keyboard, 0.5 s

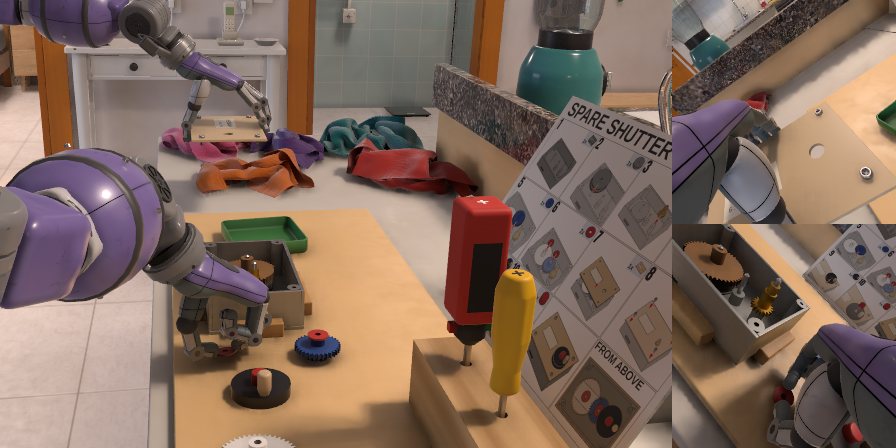R -104 433 781, 0 100 0, 86 0 52, 7, tips 17 31 107, 18 61 108, 6 45 64, -10 42 57. L -173 313 1327, 12 99 -2, -98 11 -19, 96, tips 14 16 120, 21 -112 120, 4 -113 121, -12 -112 119. Base. Camera 445, 1 33 94, 100 -3 0

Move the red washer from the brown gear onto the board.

R> f6 x4 index 0 1 1
